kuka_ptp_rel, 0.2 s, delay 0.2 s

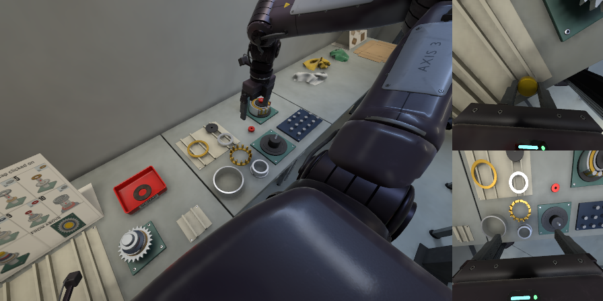R joints -12 125 2 103 -69 30 113, 416 -462 281, 0 0 -100, 0 -100 0, 110. L joints 84 72 -122 130 -60 -25 104, 277 267 33, 0 0 -100, -60 -80 0, 40. Torso joints 829. Base. Camera 111 -50 673, 46 -41 -79, -66 -75 0

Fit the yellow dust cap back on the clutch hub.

R: PTP_REL {A1 -0.19, A2 0.06, A3 0.09, A4 -0.12, A5 0.05, A6 0.05, A7 0.00}
L: PTP_REL {A1 3.75, A2 -1.44, A3 4.07, A4 3.26, A5 -6.69, A6 4.54, A7 6.61}
L: GRIP(0.5)
